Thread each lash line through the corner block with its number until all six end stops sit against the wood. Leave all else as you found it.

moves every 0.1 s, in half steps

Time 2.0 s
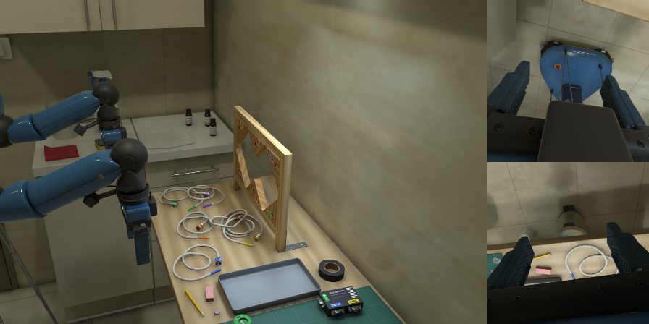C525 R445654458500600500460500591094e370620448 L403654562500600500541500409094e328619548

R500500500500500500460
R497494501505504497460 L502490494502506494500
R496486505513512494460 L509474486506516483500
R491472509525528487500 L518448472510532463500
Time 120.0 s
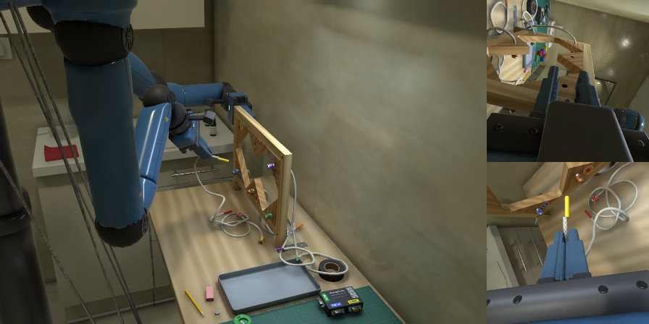C525 R479626532545578544509545411005e445621438 L509621579540513409506401489025e434593574

R506482616508468484500
R506484609506470483500
R504484601505472485500
R502486577504478489500
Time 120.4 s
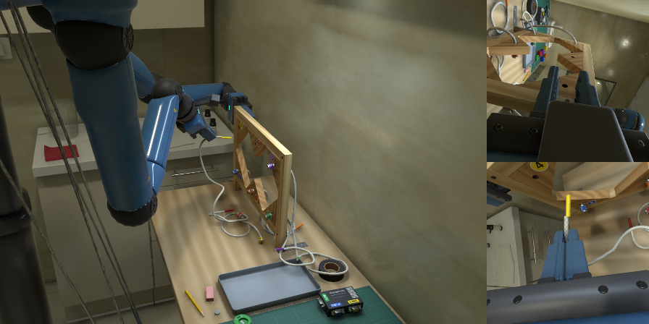C525 R480622556542571557535545418005e446618453 L509621579540513409506401489025e434593574

R501492549503488492500
R501496523502494494500
hold
hold
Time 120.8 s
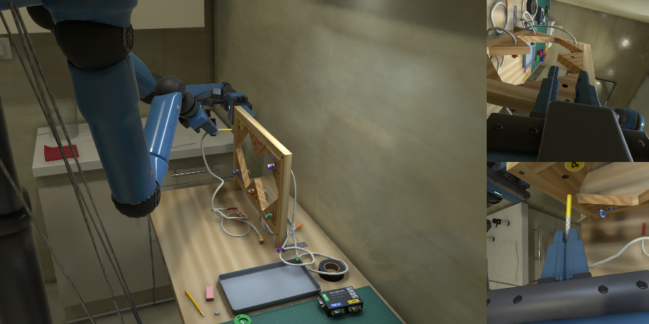C525 R480621563542568560542544421005e447617457 L509621579540513409506401489025e434593574

R500500500
hold
hold
hold
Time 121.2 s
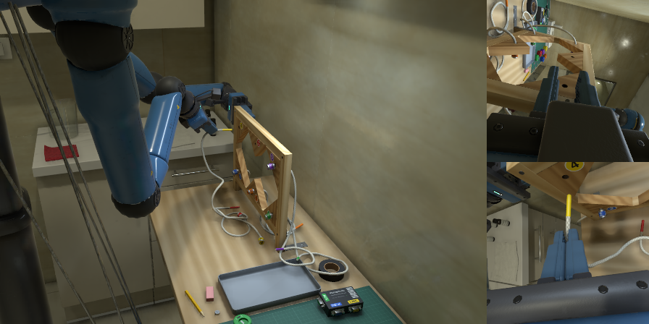C525 R480621563542568560541545421005e447617457 L509621579540513409506401489025e434593574

hold
hold
hold
hold
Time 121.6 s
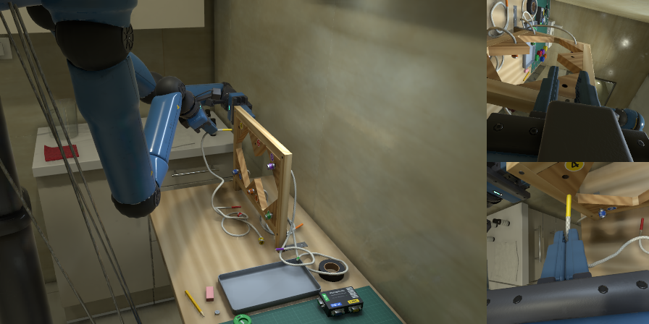C525 R480621563542568560541545421005e447617457 L509621579540513409506401489025e434593574

hold
hold
hold
hold
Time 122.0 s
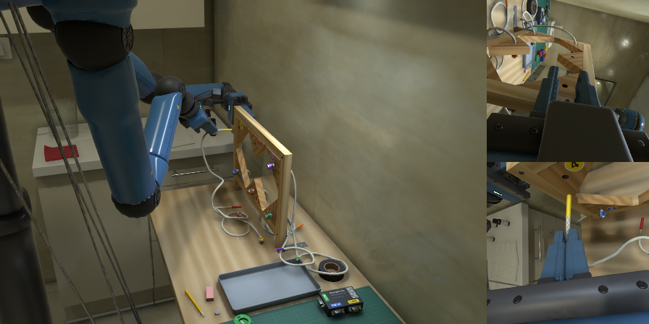C525 R480621563542568560541545421005e447617457 L509621579540513409506401489025e434593574

hold
hold
hold
hold
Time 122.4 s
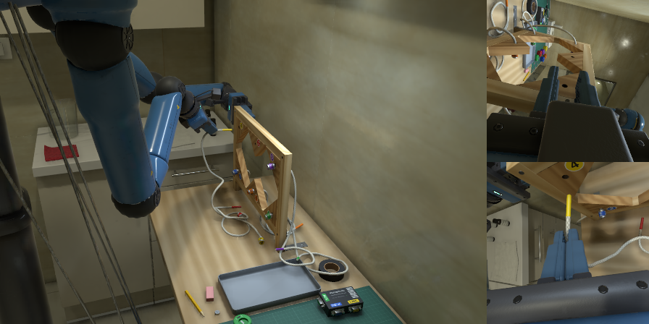C525 R480621563542568560541545421005e447617457 L509621579540513409506401489025e434593574

hold
hold
hold
hold
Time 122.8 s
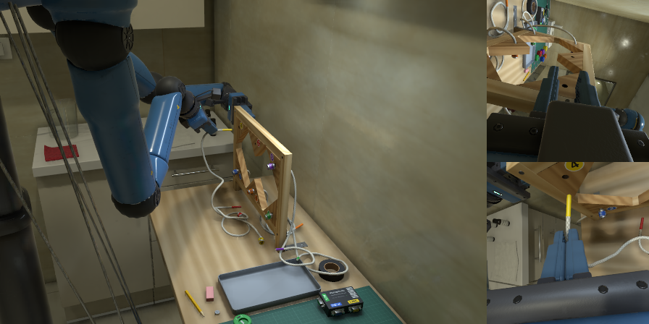C525 R480621563542568560541545421005e447617457 L509621579540513409506401489025e434593574

hold
R515496505
R526492511
R518494508
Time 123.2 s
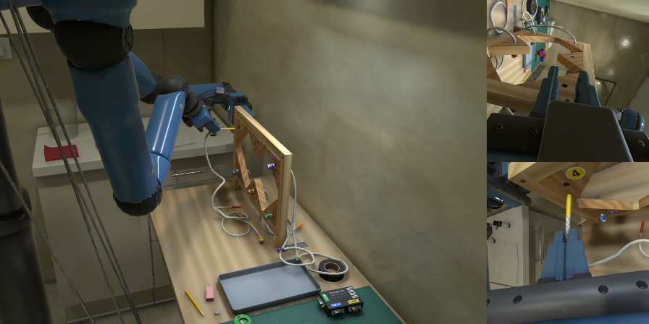C525 R483620564542568560541545421005e448617458 L509621579540513409506401489025e434593574

R507498504
hold
hold
hold
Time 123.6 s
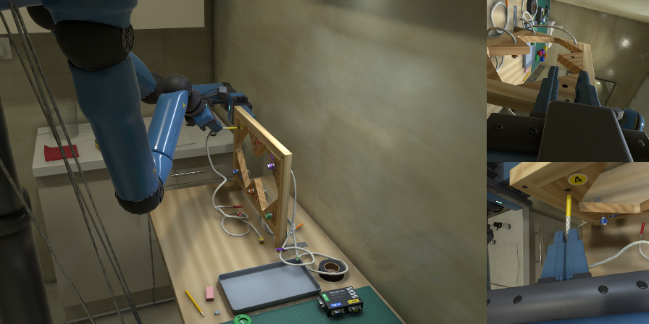C525 R484620564542568560541545421005e448617459 L509621579540513409506401489025e434593574

hold
hold
hold
hold
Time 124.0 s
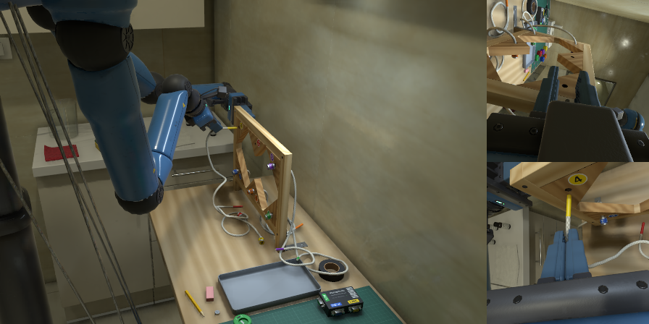C525 R484620564542568560541545421005e448617459 L509621579540513409506401489025e434593574

hold
R500498500 L499500497
R502496501 L500500494500502500500
R504496499 L503502491
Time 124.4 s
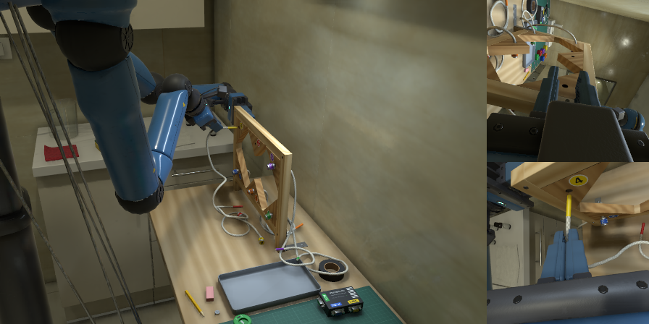C525 R484619564542568560541545421005e448616459 L509621578540513409506401489025e434593574

R506498500 L503502491500502500500
R508500503 L501500490
R509500505 L501500490500502500500
R509500503 L501500492
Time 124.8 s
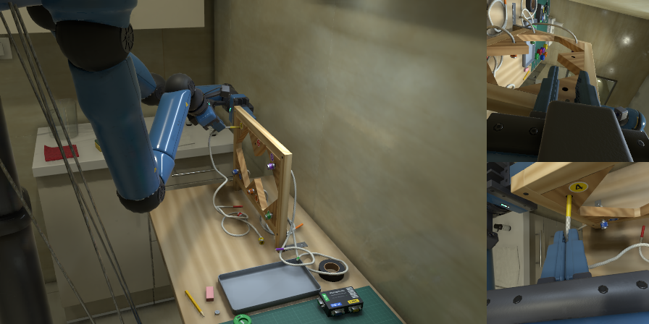C525 R486619565542568560541545421005e449616460 L510621576538513409506401489025e434593573

R510502501497498495500 L500500494501502498500
R510504501497496491500 L501500492
R511506499497496489500 L503500492
R511504499 L502500494
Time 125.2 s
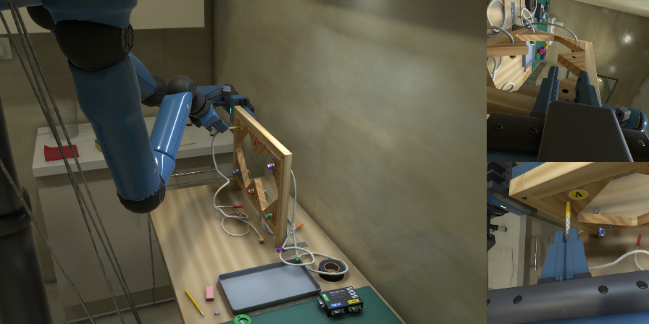C525 R489621565545567560546540421005e449616460 L510621574538513408505401488025e434594572

R510500501 L500500494500502500500
R509498505 L501500492
R509500505 L500500494
R511500504 L500502494
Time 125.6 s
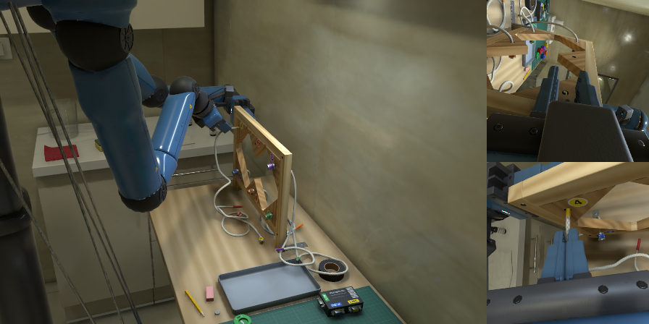C525 R491621566545567560546540421005e450616460 L510622573537513408505401488025e434594571

R511498504 L500500494500502500500
R509498503 L502500494
R509500503 L502500494
R509500503 L500500494
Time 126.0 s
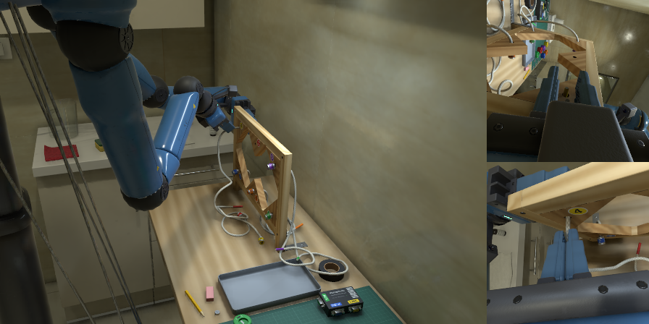C525 R493621567545567560546540421005e451616461 L510622572536513408505401488025e435595571

R509498503 L500500494500502500500
R509498503 L501500492
R509500503 L501498492
R508500501
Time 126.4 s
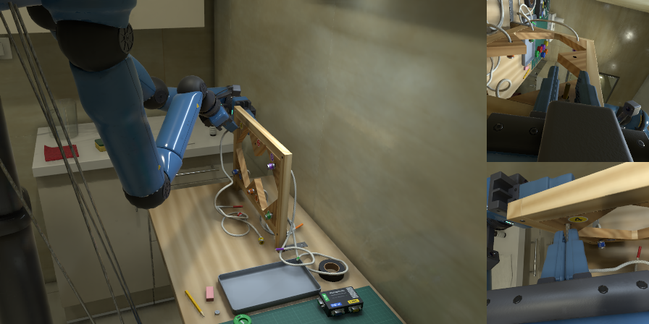C525 R495621568545567560546540421005e451615463 L511622570535513407505401488025e435595570

L501500498
hold
hold
R500500500 L498500499501500498475
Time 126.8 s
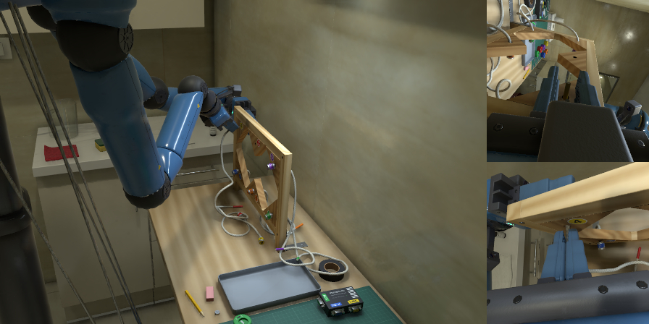C525 R496620568545567560546540421005e452615463 L511622570535513407505401488025e435595570

hold
hold
hold
hold
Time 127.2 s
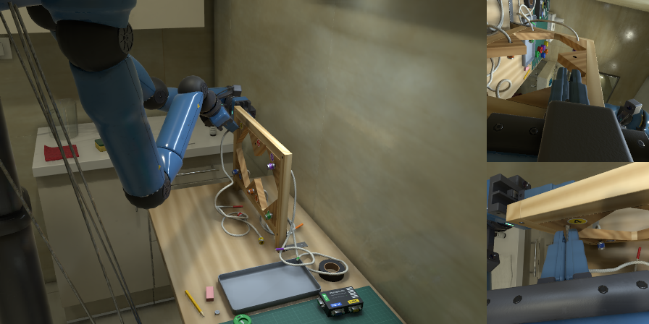C525 R496621568545567560546540421005e452615463 L510622570536513407504401488005e435595570

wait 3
R500498500500500500515
hold
hold
R500500500
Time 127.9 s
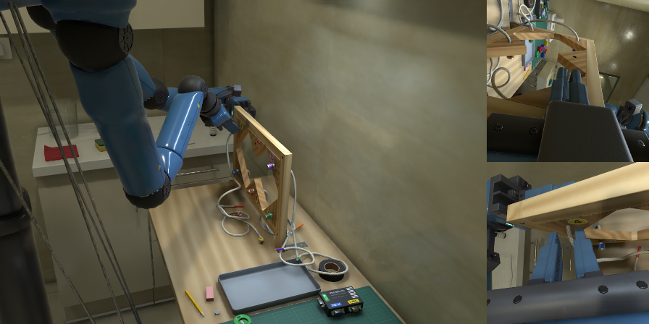C525 R496620568545567560546540421020e452615463 L510622570536513407504401488005e435595570

R498498499 L502500501
R497492497 L508500503
R491480489 L515500505
R484466478 L525500508
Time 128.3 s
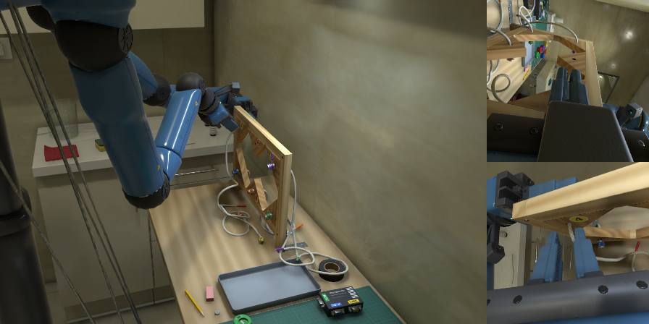C525 R494617566545566560546540421020e451615462 L512622571535512407504401489005e436593571

R477470456495496496500 L528500516502498501500
R465494427487492494500 L526496530506494502500
R461528409480486491500 L513494555509486503500
R466564406477482488500 L495498585513478506500
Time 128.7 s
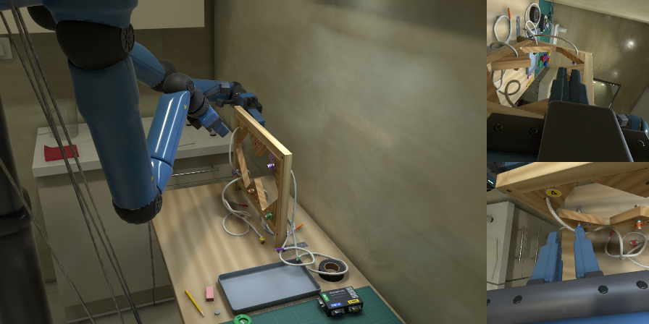C525 R488619550544570556554529421020e448618453 L517621580542517411507401484005e441584577

R475590411475482487500 L473502605511474510500
R479602417472482489500 L458506614508472513500
R482598427474482489500 L444512616503470516500
R484592434476484490500 L437514614501470517500
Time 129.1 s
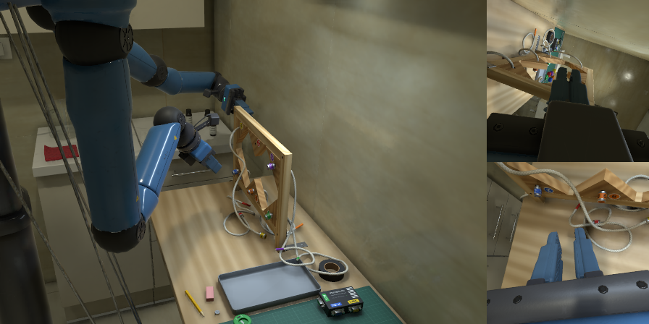C525 R483640532543576548567509426020e444621432 L506623605558527423522404483005e432583586

R489574446481488494500 L432514608501470517500
R493550464487492496500 L429512605503468518500
R496526480492494497500 L427512606503466518500
L425514606501464517500
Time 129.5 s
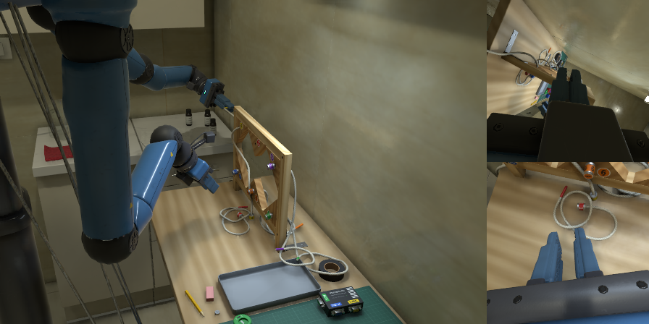C525 R482650525543579544571500430020e442621423 L491626628571536439538408490005e420583592

R498502499 L423514605501460515500
L420514606503458516500
L420512606503456516500
L418510607505452516500
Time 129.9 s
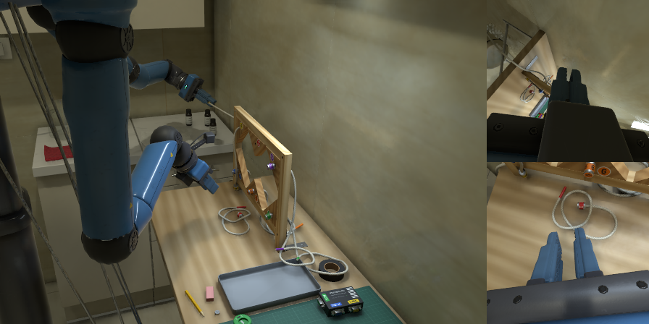C525 R482650525543579544571500430020e442621423 L473629651582546466550413503005e408585595

L416512605506448515500
L415510604506446513500
L414510606508444513500
L411510607508444513500
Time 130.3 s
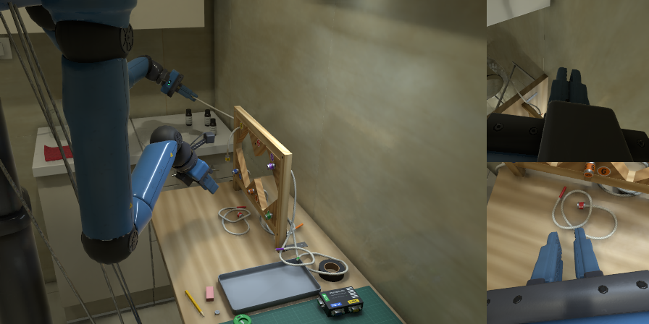C525 R482650525543579544571500430020e442621423 L454631674583555503554418521005e398589594

L416510599509446511500
L425508585509450509500
L442506565508460507500
L460502546506472506500
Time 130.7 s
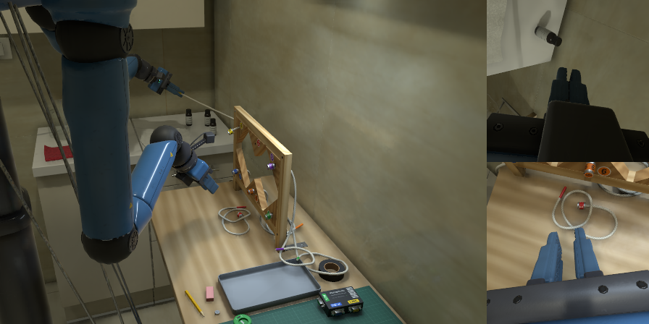C525 R482650525543579544571500430020e442621423 L439633691574559533550420534005e393591592

L474502527503482503500
L487502515501490503500
L495500509
hold
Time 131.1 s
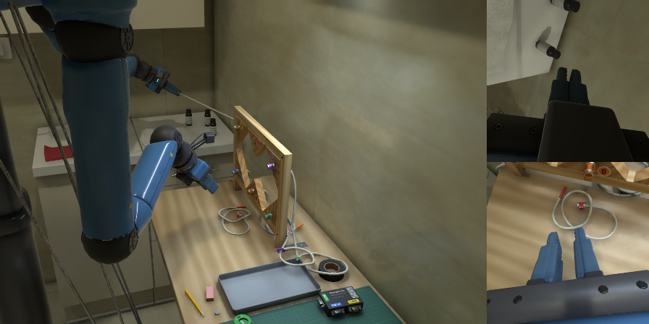C525 R482650525543579544571500430020e442621423 L436633694570560538549420536005e392592592

hold
hold
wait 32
R504510512497504501500 L509506486
R511526525496508505500 L523514468497502501500
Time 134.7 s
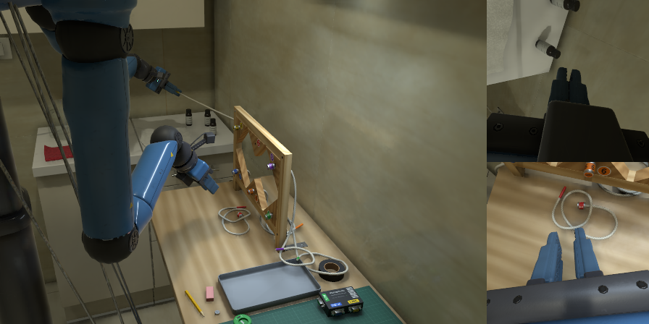C525 R482651526543579543570500429020e442621424 L437633693570560538549420536005e393593591

R520548547492514512500 L547528442492506504500
R529568565489520515500 L565536418490508505500
R533582577485522518500 L577544401488508504500
R532586576485522520500 L584544393487508506500
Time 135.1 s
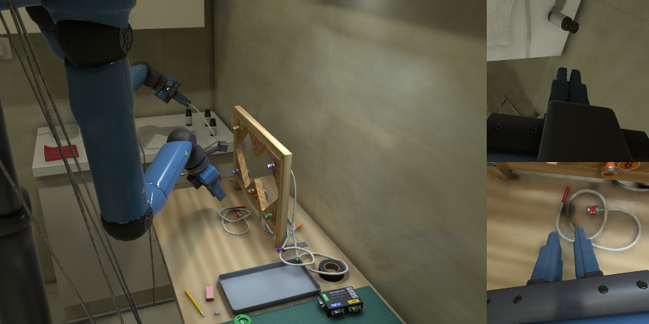C525 R488665539539587530560501420020e447620444 L450641676570565530553425539005e398603579

R523574556489518515500 L584544389489508507500
R512560534493510508500 L582542388489506507500
R504538512499504504500 L580540387489506507500
R500516500501502503480 L578540385489506507500
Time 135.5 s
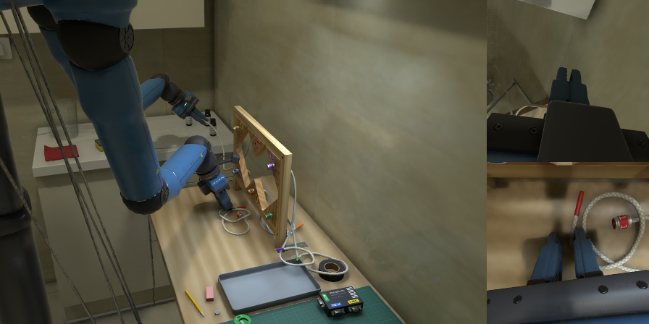C525 R492679548535591521552500415020e451616459 L469651652567571522560432542005e403611563

R499506497500500500500 L578542385491504508500
L580542387491504508500
L579542389491504508500
L577540391491504508500
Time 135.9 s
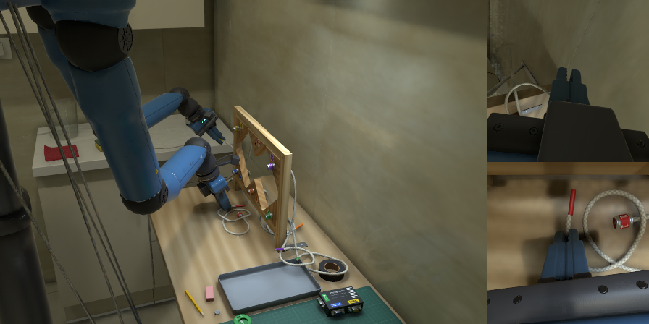C525 R491679548535591521552500415004e451616459 L486660627563577515565438545005e407616551

L569536401494504506500
L557528418494504504520
L537518445
L518508472497502501500
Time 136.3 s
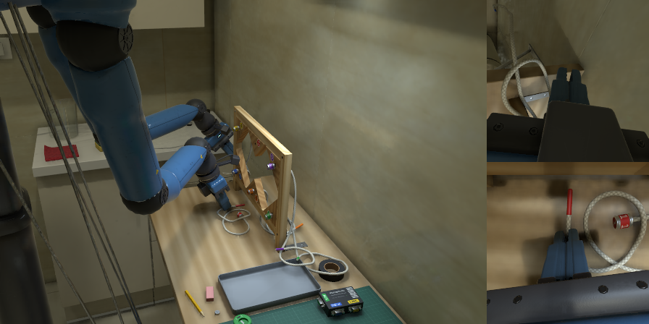C525 R491679548535591521552500415004e451616459 L499667609560579510568443546005e409617545

L507504492
hold
hold
L500498500
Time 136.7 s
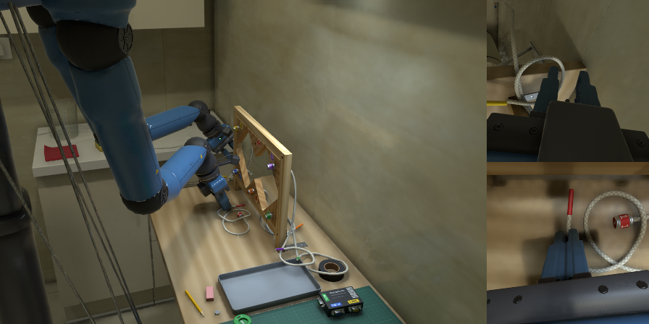C525 R491679548535591521552500415004e451616459 L500667608560580509569443546025e409617545

hold
hold
hold
hold
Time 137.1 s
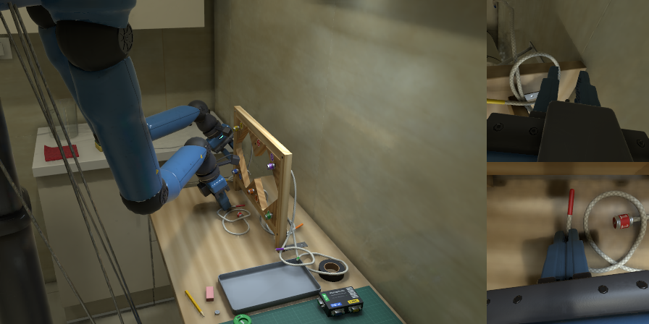C525 R491679548535591521552500415004e451616459 L500667608560580509569443546025e409617545

hold
R498494499 L496492499
R492484497 L490480499
R479460493 L478458497
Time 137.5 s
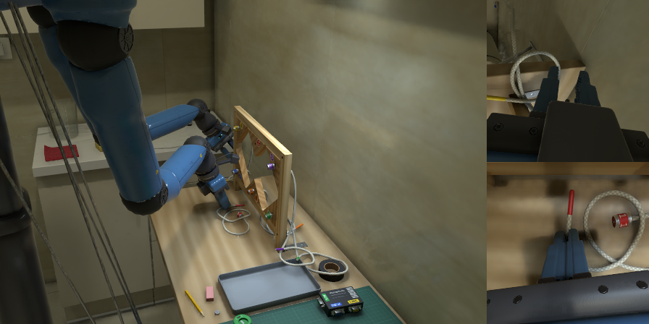C525 R491678548535591521552500415004e451617458 L499665608560580509569443546025e408617544

R468436487 L472436491500506500500
R465414480503502499500 L486412472497530497500
R468402470503502497500 L511398453493558496500
R486394466505504491500 L546406439490582492500
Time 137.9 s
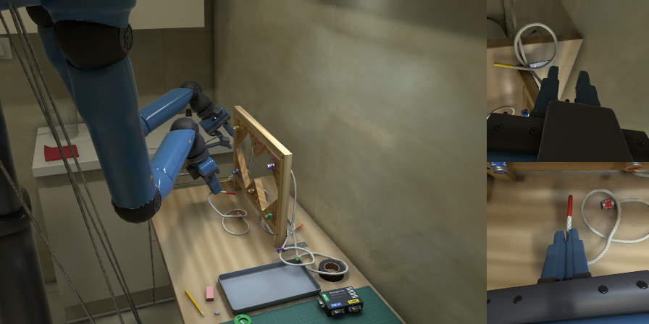C525 R483660543536590523552501414004e448618452 L496647602562579494576443531025e409616546

R505392466507508485500 L569424432487596489500
R520392465508512482500 L578436425487598487500
R528394465507512479500 L576442418488594485500
R532400466507512479500 L568446405489590482500
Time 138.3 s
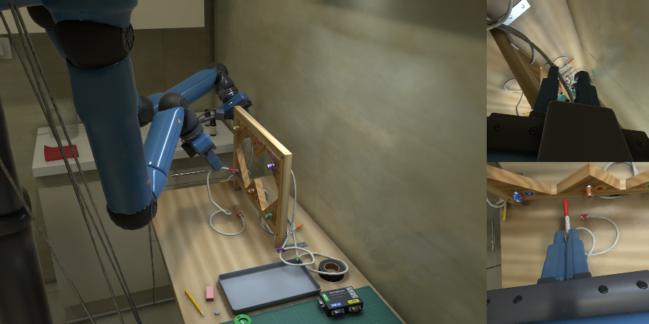C525 R487636536549584525546500411004e446619448 L512633586547571447574436480025e428604562

R529408470506514481500 L555448392492584480500
R521432475505510485500 L539454382493572477500
R513460485503506491500 L527460380492558474500
R506482494 L513468386490544473500
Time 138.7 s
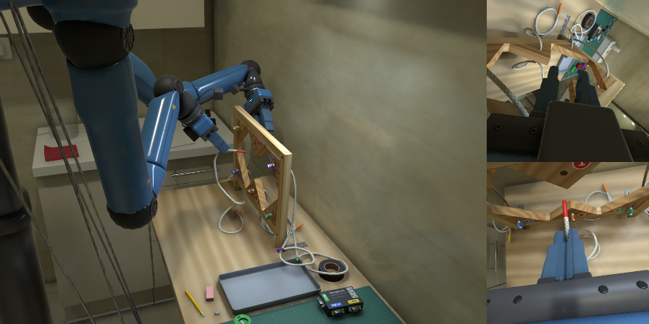C525 R492622531559577525539499408004e446619449 L522623561522561424542424451025e443595561

R503494499501502498500 L503474402491532476500
L497484434493520483500
L495492465495510490500
L496496486
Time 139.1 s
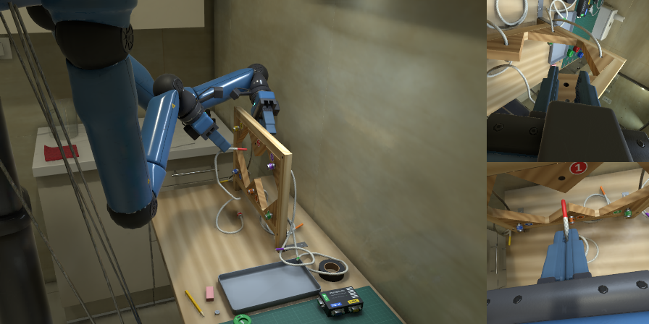C525 R492621530560576524538499408004e446619449 L522619545516555418522417449025e443597555

hold
hold
hold
hold
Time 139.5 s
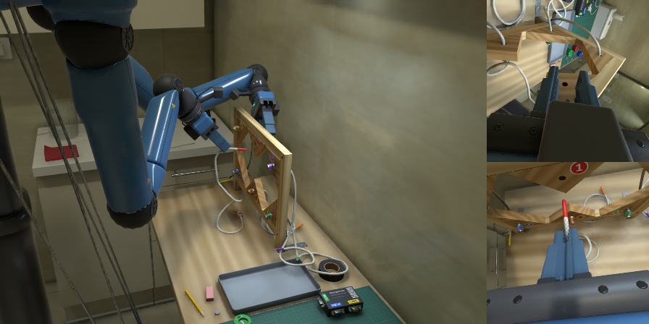C525 R492621530560576524538499408004e446619450 L522619545516554418522417449025e443598555

hold
hold
hold
hold
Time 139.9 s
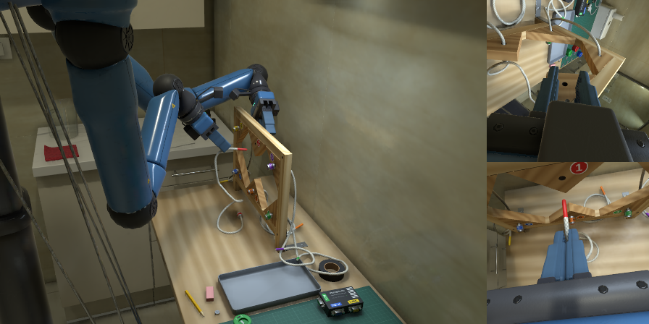C525 R492621530560576524538499408004e446619449 L522619545516554418522417449025e443598555

hold
hold
hold
hold
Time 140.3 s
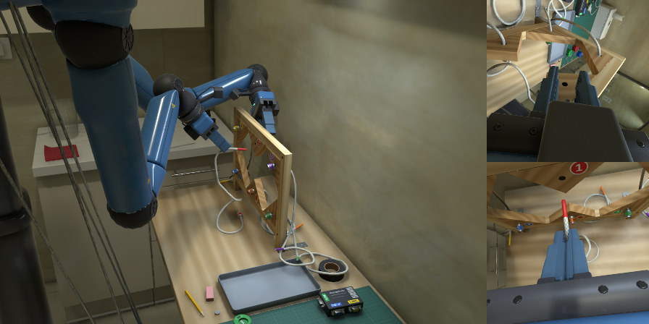C525 R492621530560576524538499408004e446619449 L522619545516554418522417449025e443598555

R514486503
R527474507
R522480505
hold
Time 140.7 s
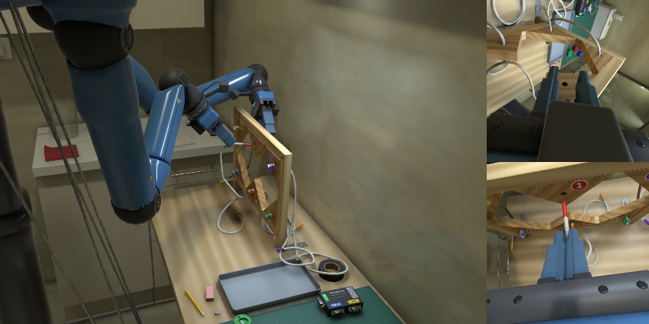C525 R496618531560576524538499408004e448618453 L522619545516554418522417449025e443598555

hold
hold
hold
hold
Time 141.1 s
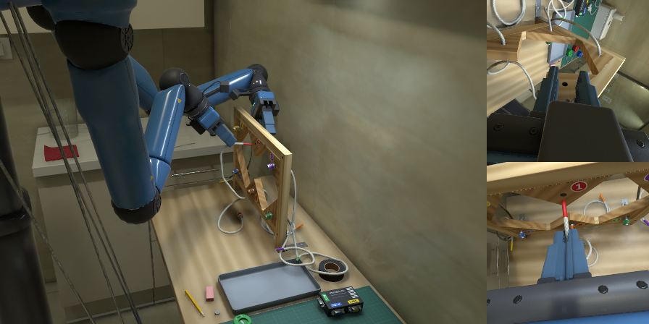C525 R496617531560576524538499408004e448618453 L522619545516554418522417449025e443598555

hold
hold
hold
hold
hold
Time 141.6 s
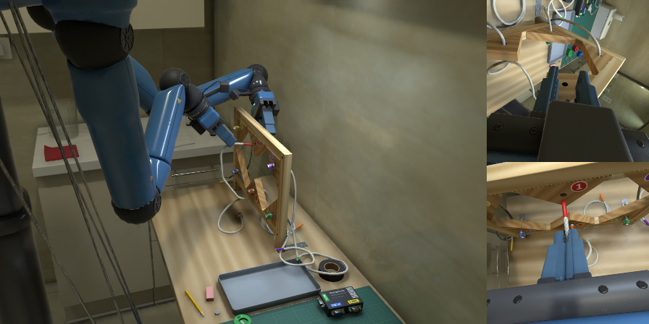C525 R496617531560576524538499408004e448618453 L522619545516554418522417449025e443598555

R502498501 L501500498
R508500503 L499502496500502500500
R509500503 L500502494
R509500503 L500504494502502501500
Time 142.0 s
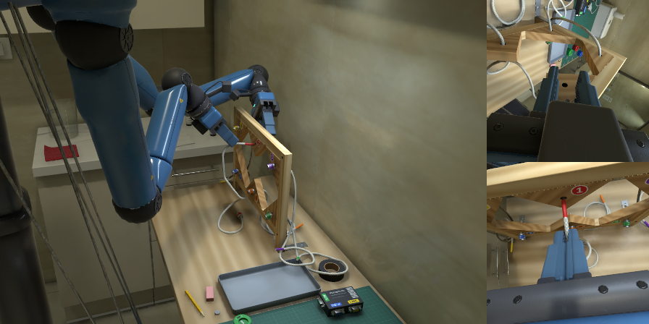C525 R497618532560576524538499408004e448618453 L522619544516554418521417449025e443598554

R509498503 L500504494
R509500503501500498500 L500504494500502500500
R508504503502500494500 L500502494
R504506501501502490500 L499500496
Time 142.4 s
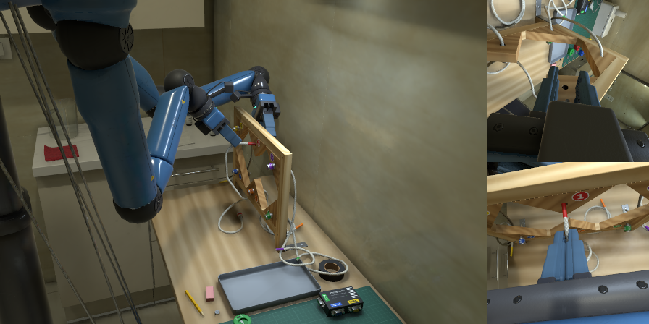C525 R499618533562574525538499408004e449618453 L522620543515555418521417448025e444598554

R501508503502502488500 L499500497
R503508503503502486500 L499502497502502501500
R503508503504502487500 L499502496
R503506503503502491500
